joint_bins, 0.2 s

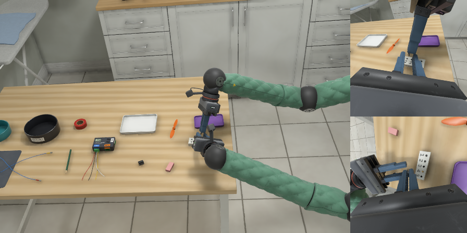R joints 50 29 -18 82 -123 96 16, 968 -343 892, 33 39 -86, 13 -92 -37, 5. L joints 54 -14 -22 54 68 -66 98, 978 -321 877, 11 -93 -34, -93 2 -36, 20. Torso joints 573. Camera 1120 818 1952, -3 -77 -64, -99 12 -10

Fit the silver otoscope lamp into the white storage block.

130 128 125 125 126 130 127 15 126 134 124 137 129 125 132 46 129
